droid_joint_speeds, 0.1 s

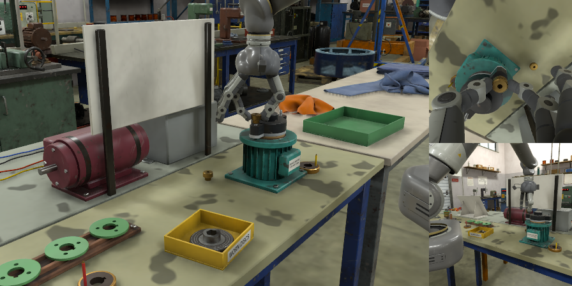R joints -6 33 30 87 -39 76 -53, 593 269 202, 1 0 -100, 33 94 0, 22, tips 0 -25 175, 30 94 176, 0 21 177, -30 95 176. Torso joints 720. Camera -474 720 495, 91 -29 -31, -30 -95 1

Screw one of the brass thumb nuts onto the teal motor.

[-0.26, -0.06, -0.38, 0.00, 0.23, -0.04, 1.79, 0.96, 0.000, 0.000, 0.000, 0.000, 0.000, 0.000, 0.000, 0.000, 0.000, 0.000, 0.000, 0.000, 0.000]
